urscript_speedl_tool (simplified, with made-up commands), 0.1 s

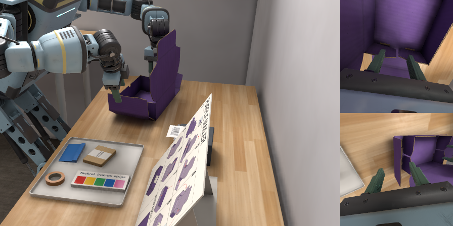R -145 507 1161, 12 88 45, 6 -46 89, 60. L -23 577 1486, 1 100 -1, -95 1 32, 53. Base. Camera 656, 2 45 89, 100 -4 0

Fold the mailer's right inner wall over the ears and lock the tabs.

right: speedl(in_tool([-0.013, -0.143, 0.054, -0.57, -0.05, 0.47]), a=5)
right: rq_move(115)
left: speedl(in_tool([0.000, 0.000, 0.000, 0.00, 0.00, 0.00]), a=5)
left: rq_move(134)
set_base([0.000, 0.000, 0.00])
